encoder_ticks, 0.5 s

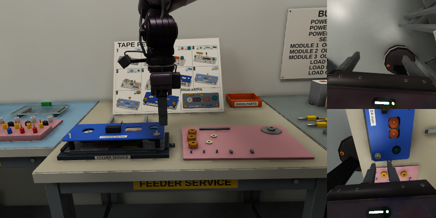R joints 57 43 -91 104 -72 -29 106, 371 -155 94, 0 0 -100, 64 -77 0, 28. L joints 74 58 -94 84 -72 -7 115, 487 355 158, 0 0 -100, 0 -100 0, 110. Torso joints 945. Base. Camera -14 278 307, 63 -71 -31, -76 -65 -4
2697,2536,1017,3226,1232,1723,3258,28,2885,2712,984,3009,1234,1971,3359,110,945,0,0,2048

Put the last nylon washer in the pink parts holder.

2672,2474,1005,3140,1275,1710,3223,28,2885,2713,984,3009,1234,1971,3359,110,945,0,0,2048
